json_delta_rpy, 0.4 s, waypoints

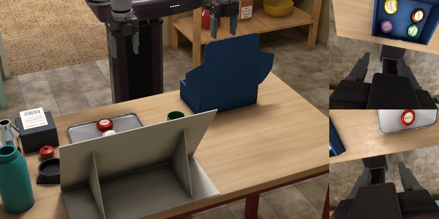R 333 -189 224, 0 0 -100, 1 -100 0, 68. L 329 194 222, 1 0 -100, 1 -100 0, 68. Base. Camera 1813 -615 963, -79 30 -54, 37 93 -2

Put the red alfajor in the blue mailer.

{"right": {"position": {"x": 0.4, "y": -3.1, "z": -0.7}, "rotation": {"roll": 0.2, "pitch": 0.0, "yaw": 0.0}}, "left": {"position": {"x": 0.4, "y": -3.1, "z": 0.5}, "rotation": {"roll": 0.2, "pitch": 0.0, "yaw": 0.0}}, "base": {"forward": 13.1, "left": -100.8, "turn_left": -1.1}}
